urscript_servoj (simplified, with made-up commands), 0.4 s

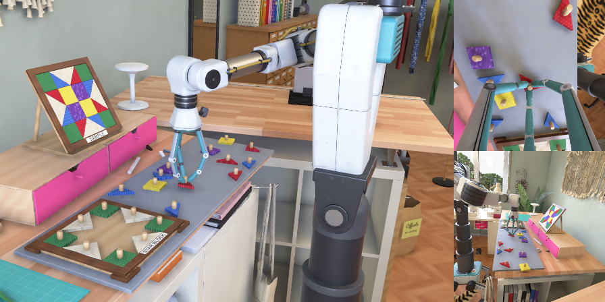R joints 67 58 -87 126 70 -85 -72, 467 -241 37, 0 0 -100, -77 64 0, 7, tips 0 -9 198, 9 6 198, -9 5 198. Torso joints 500. Base. Camera -98 801 572, 37 -86 -36, -91 -41 4
servoj([1.1746, 1.0145, -1.5202, 2.2020, 1.2160, -1.4766, -1.2514])
rq_move(245)
set_thumb([0.000, -0.009, 0.198])
set_index([0.009, 0.006, 0.198])
set_middle([-0.009, 0.005, 0.198])
set_torso([0.500])
set_base([0.000, 0.000, 0.0000])

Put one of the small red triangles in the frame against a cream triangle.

servoj([1.2339, 0.9425, -1.4882, 2.2566, 1.2800, -1.5577, -1.1249])
rq_move(241)
set_thumb([0.000, 0.005, 0.193])
set_index([-0.012, -0.007, 0.188])
set_middle([0.012, -0.006, 0.189])
set_base([0.000, 0.000, -0.0003])
